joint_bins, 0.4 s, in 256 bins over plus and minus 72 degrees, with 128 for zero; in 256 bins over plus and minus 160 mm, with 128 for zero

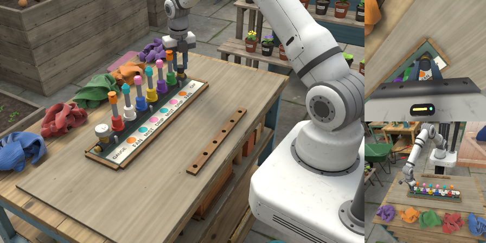R joints 16 48 81 0 51 15, 668 -177 92, 0 0 -100, -52 -86 0, 27. Torso joints 537. Base. Camera -104 746 752, 51 -61 -61, -78 -62 -4

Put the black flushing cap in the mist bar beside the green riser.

128 129 128 128 127 128 1 128 128 128 128
